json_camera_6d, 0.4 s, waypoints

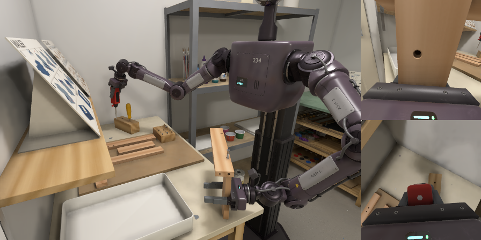R -417 -158 1300, -40 76 51, 48 -30 82, 42. L 93 250 706, -100 0 9, 8 -36 93, 59. Base. Camera 574, -1 -93 -36
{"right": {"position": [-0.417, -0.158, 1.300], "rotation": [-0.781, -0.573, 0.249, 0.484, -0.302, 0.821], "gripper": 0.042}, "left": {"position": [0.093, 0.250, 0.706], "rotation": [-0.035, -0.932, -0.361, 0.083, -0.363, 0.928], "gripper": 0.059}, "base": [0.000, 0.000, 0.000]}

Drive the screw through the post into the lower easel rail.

{"right": {"position": [-0.431, -0.099, 1.165], "rotation": [-0.818, -0.567, -0.100, 0.124, -0.343, 0.931], "gripper": 0.032}, "left": {"position": [0.093, 0.249, 0.707], "rotation": [-0.039, -0.929, -0.368, 0.084, -0.370, 0.925], "gripper": 0.050}, "base": [0.000, 0.000, 0.000]}
